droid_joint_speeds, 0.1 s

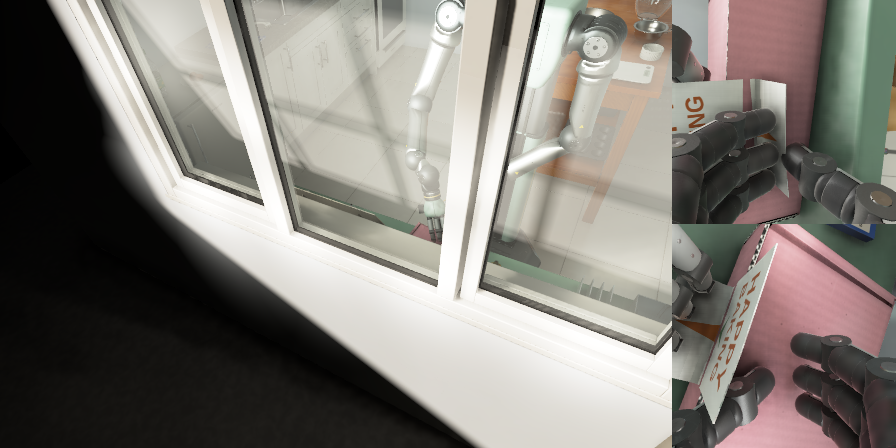R joints 12 15 -34 82 -40 -44 44, 509 -14 96, 30 42 -86, 78 40 47, 11, tips 0 -15 144, 23 13 146, 0 13 146, -23 14 147. L joints -2 8 -70 62 52 -4 36, 429 11 45, 90 -15 -40, -41 -2 -91, 1, tips 0 8 143, 23 -14 146, 0 -11 144, -23 -12 147. Torso joints 898. Base. Camera 1530 461 1365, -49 -48 -72, -61 79 -11

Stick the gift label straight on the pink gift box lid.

[0.01, 0.00, 0.00, -0.02, -0.01, 0.01, 0.00, 0.85, 0.000, 0.000, 0.000, 0.000, 0.000, 0.000, 0.000, 0.000, 0.000, 0.000, 0.000, 0.000, 0.01, 0.00, 0.00, -0.01, -0.01, -0.01, 0.00, 1.00, 0.000, -0.023, -0.012, 0.000, 0.000, 0.000, 0.000, 0.000, 0.000, 0.000, 0.000, 0.000, -0.001, 0.000, 0.000, 0.00]
